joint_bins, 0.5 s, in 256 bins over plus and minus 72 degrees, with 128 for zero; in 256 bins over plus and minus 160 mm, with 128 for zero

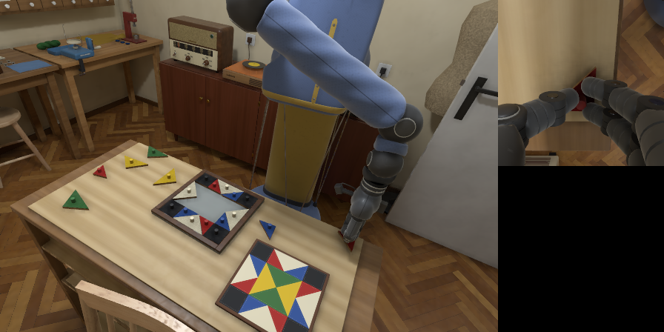R joints 101 -12 -116 85 -63 13 17, 659 304 46, 0 0 -100, -99 16 0, 2, tips 0 -14 177, 15 10 177, -15 13 179. Torso joints 688. Base. Camera 1279 177 663, -76 -25 -60, -38 92 9

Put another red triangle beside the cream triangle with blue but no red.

137 137 126 140 132 131 106 0 128 128 128 128 128 128 128 128 128 127 128 128 128
